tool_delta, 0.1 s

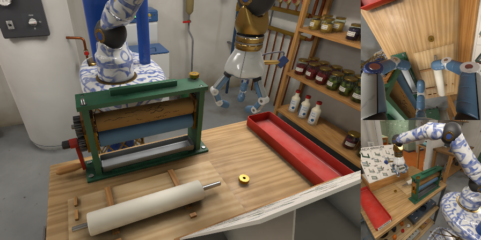R 152 300 529, 0 100 -1, -38 0 -92, 46, tips 0 -31 133, 27 15 133, -27 16 132. Base. Camera 519, 1 54 84, 100 -2 0

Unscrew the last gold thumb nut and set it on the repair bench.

R472486457501499545501i500500500m499500500 B500500500
